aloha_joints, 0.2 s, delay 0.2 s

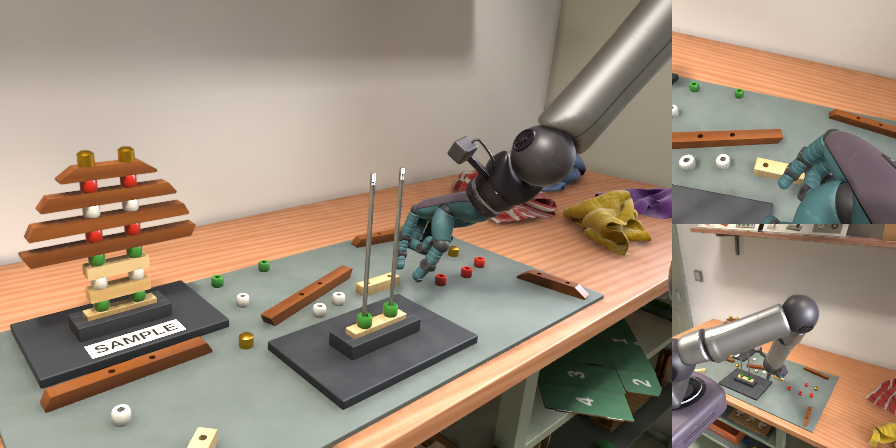R joints 53 70 37 113 -10 -21 -15, 523 -35 69, 9 42 -90, 98 -20 0, 16, tips 15 25 124, 15 69 126, 6 43 74, -10 41 65, -21 39 58. Torso joints 852. Base. Camera 29 537 394, 71 -62 -33, -64 -77 4
[0.922, 1.220, 0.651, 1.972, -0.177, -0.373, -0.262, 0.17, 0.015, 0.025, 0.124, 0.015, 0.069, 0.126, 0.006, 0.043, 0.074, -0.010, 0.041, 0.065, -0.021, 0.039, 0.058, 0.852, 0.000, 0.000, 0.000]

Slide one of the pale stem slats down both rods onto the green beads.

[1.010, 1.369, 0.780, 1.630, -0.355, 0.036, -0.351, 0.16, 0.015, 0.025, 0.124, 0.015, 0.068, 0.125, 0.006, 0.043, 0.073, -0.010, 0.040, 0.066, -0.021, 0.039, 0.059, 0.852, 0.000, 0.000, 0.000]
